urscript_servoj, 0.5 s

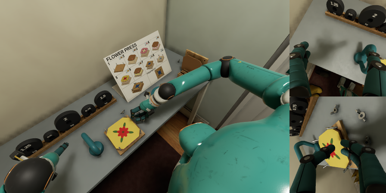R joints 69 41 -72 110 -129 47 19, 446 62 873, 31 60 -74, -23 -71 -67, 12, tips 0 -15 145, 12 14 146, -12 14 146. L joints 6 86 10 136 -122 88 -17, 391 429 1001, 51 27 -82, 46 -89 -1, 126, tips 0 75 145, 12 -74 147, -12 -74 147. Torso joints 478. Base. Camera 99 184 1483, 55 -30 -78, -56 -83 -7
servoj([1.2080, 0.7167, -1.2487, 1.9231, -2.2506, 0.8245, 0.3389]) # right
rq_move(231) # right
set_thumb([0.000, -0.015, 0.145]) # right
set_index([0.012, 0.014, 0.146]) # right
set_middle([-0.012, 0.014, 0.146]) # right
servoj([0.1106, 1.4968, 0.1702, 2.3730, -2.1366, 1.5342, -0.2973]) # left
rq_move(0) # left
set_thumb([0.000, 0.075, 0.145]) # left
set_index([0.012, -0.074, 0.147]) # left
set_middle([-0.012, -0.074, 0.147]) # left
set_torso([0.478])
set_base([0.000, 0.000, 0.0000])

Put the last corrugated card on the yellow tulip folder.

servoj([1.2241, 0.7379, -1.2440, 1.9382, -2.2218, 0.8273, 0.3343]) # right
rq_move(229) # right
servoj([0.1127, 1.4964, 0.1658, 2.3718, -2.1378, 1.5336, -0.2971]) # left
set_base([0.000, 0.000, 0.0001])
